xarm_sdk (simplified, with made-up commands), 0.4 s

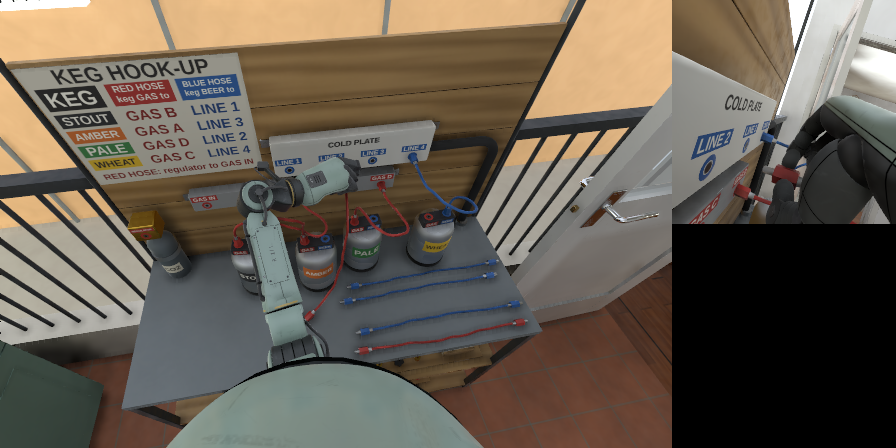R 712 -89 374, 44 -53 -72, 6 -79 62, 5, tips 21 39 128, 24 71 130, 8 54 75, -14 52 68. Base. Camera 106 -6 953, 63 -5 -78, -9 -100 0
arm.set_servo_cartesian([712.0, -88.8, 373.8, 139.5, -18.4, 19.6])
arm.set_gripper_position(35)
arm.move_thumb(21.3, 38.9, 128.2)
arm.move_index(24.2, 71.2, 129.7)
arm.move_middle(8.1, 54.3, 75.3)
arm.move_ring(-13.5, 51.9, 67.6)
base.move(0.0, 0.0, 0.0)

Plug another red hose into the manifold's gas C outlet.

arm.set_servo_cartesian([729.1, -95.2, 308.6, 137.4, -18.7, 17.2])
arm.set_gripper_position(0)
arm.move_thumb(23.6, 50.9, 122.9)
arm.move_index(25.8, 60.6, 124.5)
arm.move_middle(8.1, 53.5, 75.9)
base.move(-0.1, 0.0, 0.0)
